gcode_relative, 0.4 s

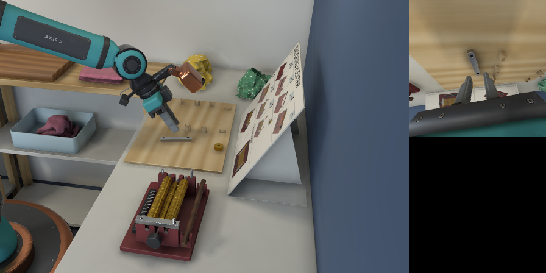R 544 318 60, 49 20 -85, -39 92 0, 26. Camera 984 -684 688, -28 81 -52, 94 34 2

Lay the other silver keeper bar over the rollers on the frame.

G91 G1 X0.2 Y-0.9 Z-0.7
